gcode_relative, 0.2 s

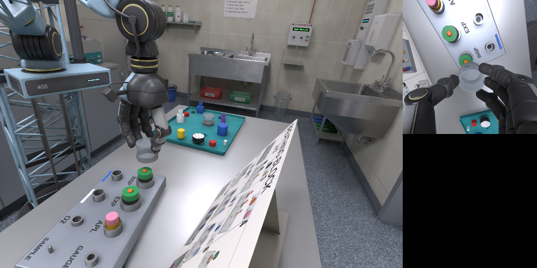R 759 -23 163, -1 0 -100, -100 5 1, 48, tips 0 -33 176, 30 25 177, 0 39 179, -30 25 177. Base. Camera 1180 -348 439, -55 72 -43, 77 63 6

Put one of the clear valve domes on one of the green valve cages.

G91 G1 X10.5 Y-15.8 Z-6.8 A0.0 B-0.1 C5.3 S33.8
